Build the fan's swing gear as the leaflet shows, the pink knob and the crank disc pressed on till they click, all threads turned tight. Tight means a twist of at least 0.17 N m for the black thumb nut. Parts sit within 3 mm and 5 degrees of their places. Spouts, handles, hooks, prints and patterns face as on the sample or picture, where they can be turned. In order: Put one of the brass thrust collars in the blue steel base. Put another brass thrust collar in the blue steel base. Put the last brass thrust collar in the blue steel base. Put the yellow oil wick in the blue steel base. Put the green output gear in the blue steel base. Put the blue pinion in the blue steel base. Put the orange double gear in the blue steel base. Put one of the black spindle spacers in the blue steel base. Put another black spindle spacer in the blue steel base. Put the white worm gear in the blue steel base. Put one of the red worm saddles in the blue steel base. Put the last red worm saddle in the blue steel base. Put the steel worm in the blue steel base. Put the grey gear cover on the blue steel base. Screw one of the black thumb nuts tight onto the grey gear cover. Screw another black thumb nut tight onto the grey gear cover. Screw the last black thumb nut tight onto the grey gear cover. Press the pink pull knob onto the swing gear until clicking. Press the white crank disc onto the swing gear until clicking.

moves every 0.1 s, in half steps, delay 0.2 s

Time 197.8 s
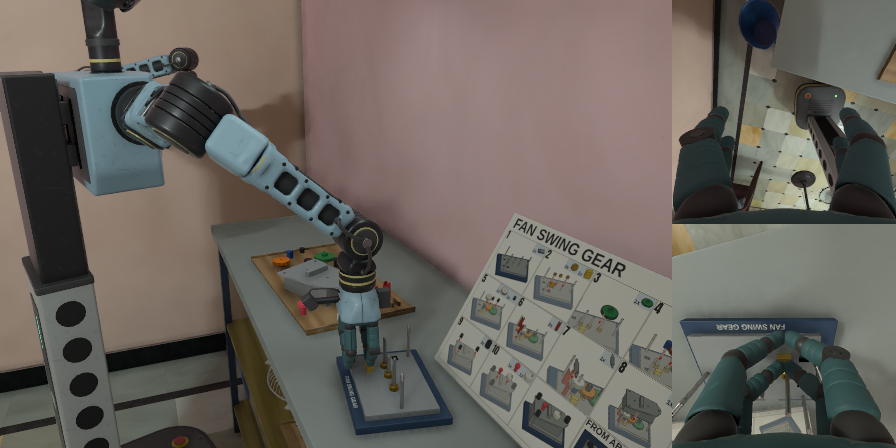C518 R507626455501600500485500599000t519495631i519507631m481506630r481494630e450523442 L391564659500600500558500418112t519566631i519434631m481434631r481566631e317527659

R500510498t500501499i500497498m500499499r500501499
R500504498t500494500i500504500m500506501r500494501
R500496500t500487500i500511500m500513501r500487501
R498490500t500486501i500513501m500515502r500485502
R498488500t500491500m500515502
Ri500505500m500507501
R498492500m500502500r500498500
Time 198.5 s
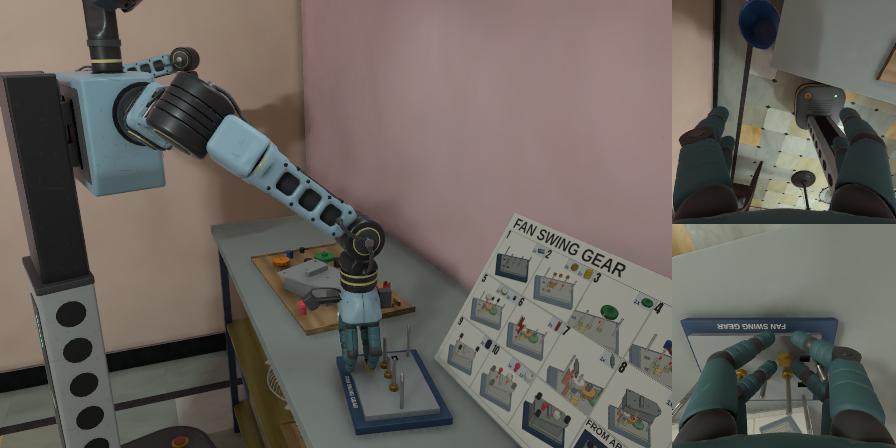C518 R508626454500600500484500599015t519483631i519515631m481514630r481485630e449522442 L392564658500600500558500418112t519566631i519434631m481434631r481566631e317528659

R498496500m500499500
Rt500501500r500501500
hold
R498496500m500499500
R498482500i500499500m500499500r500501500
R498464500e480494491
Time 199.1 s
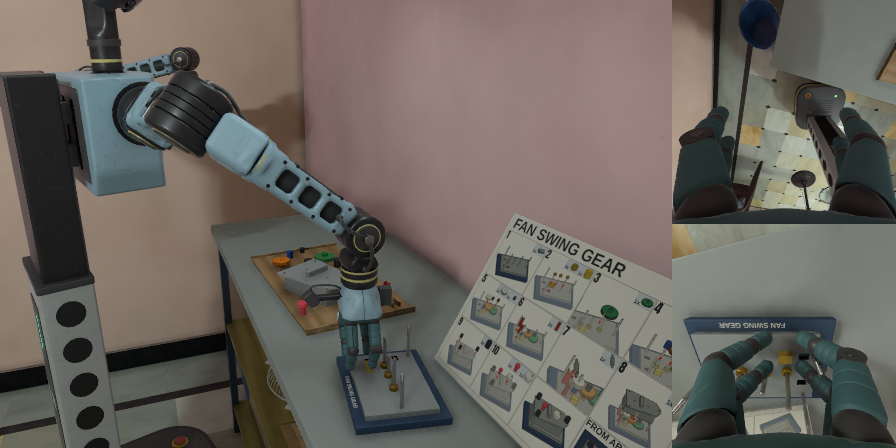C518 R508624455500600500484500599023t519480631i519520631m481520631r481480631e449522442 L392564658500600500558500418112t519566631i519434631m481434631r481566631e317528659

R498434500
R495412507
R490408538498504502500
R486416580499510504500
R480438617499514506500
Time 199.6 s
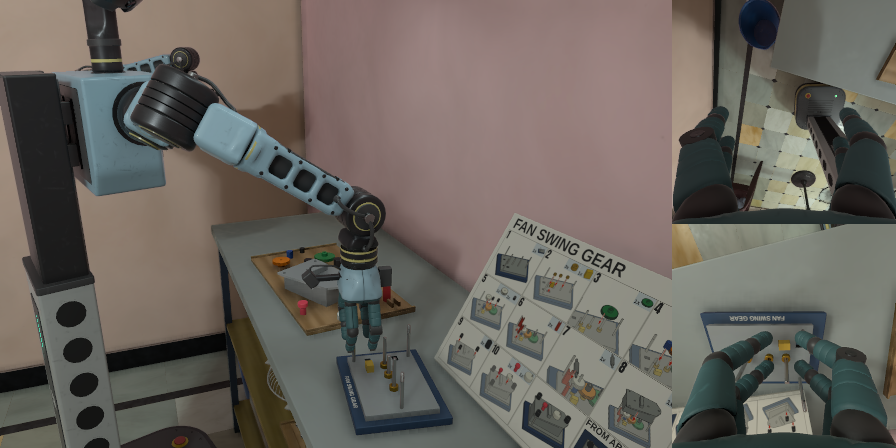C518 R508616455500600500485500599022t519481631i519519631m481519631r481481631e445520440 L392564658500600500558500418112t519566631i519434631m481434631r481566631e317527659

R477456636499516506500
R475474647501518506500
R473484649501518506500
R474490651501518508500
R474494653501518508500
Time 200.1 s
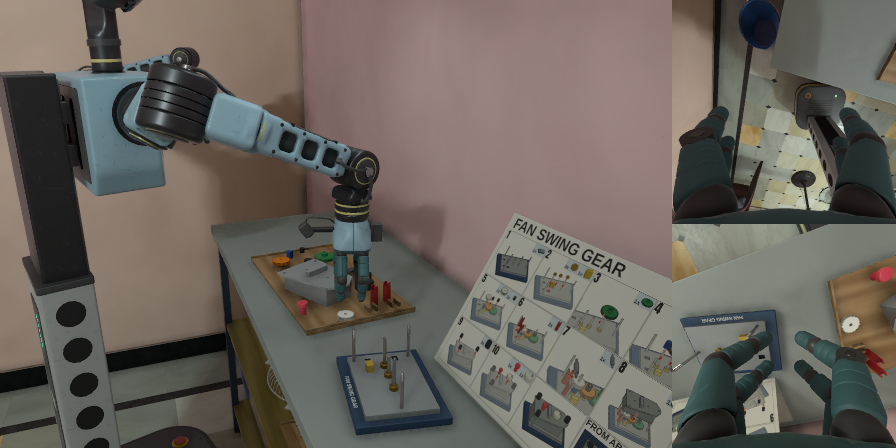C518 R504603479497600499495501600022t519481631i519519631m481519631r481481631e445518441 L392564658500600500558500418112t519566631i519434631m481434631r481566631e317527659

R474498651501518508500
R474500651501518506500
R474504651503518506500
R474506651503518506500
R474508651503518506500
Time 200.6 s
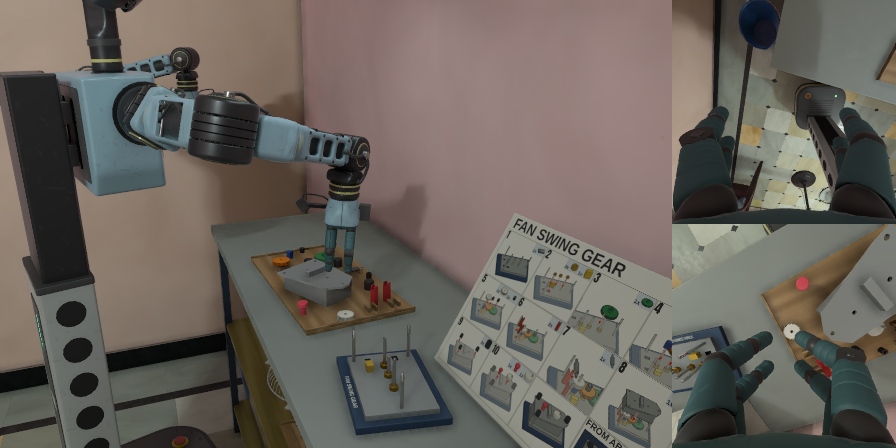C518 R499603509491600500507501600022t519481631i519519631m481519631r481481631e459528447 L392564658500600500558500418112t519566631i519434631m481434631r481566631e317527659

R474510651503518506500e571566595
R475512648503518506500
R475514648503518506500
R475518648503518506500
R475520648503518506500
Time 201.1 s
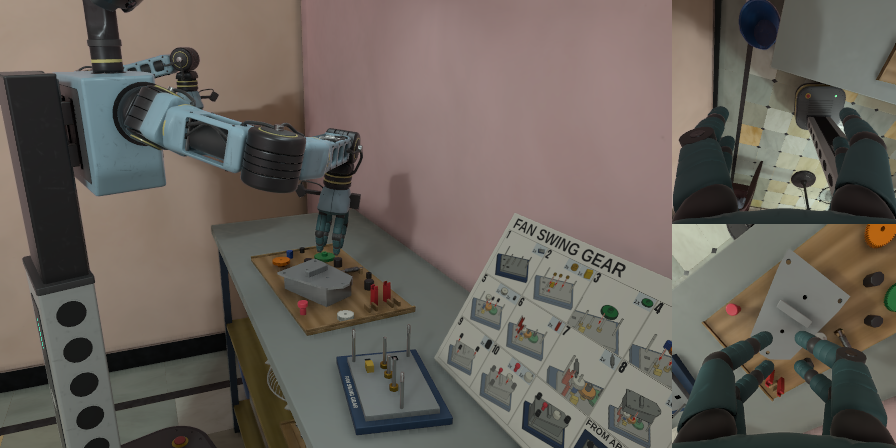C518 R494605539487599502519501598022t519481631i519519631m481519631r481481631e474542464 L391564658500600500558500418112t519566631i519434631m481434631r481566631e317528659

R475524647503518506500
R475528645503518506500
R475534645503518504500
R476540642503518504500
R479550634505518503500
